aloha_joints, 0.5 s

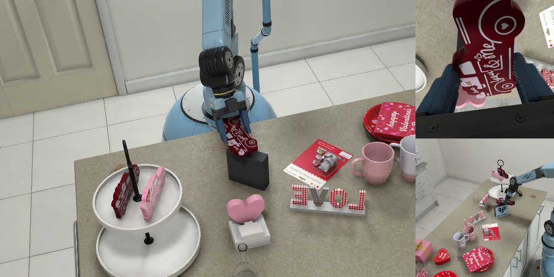R joints 36 -7 22 131 23 36 -42, 615 -57 172, 40 9 -91, -21 98 0, 68. Camera 1947 -305 1321, -76 9 -65, 20 97 -10
[0.629, -0.131, 0.385, 2.288, 0.405, 0.626, -0.736, 0.72]

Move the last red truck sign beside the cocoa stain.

[0.732, -0.142, 0.199, 2.307, 0.406, 0.635, -0.812, 0.62]
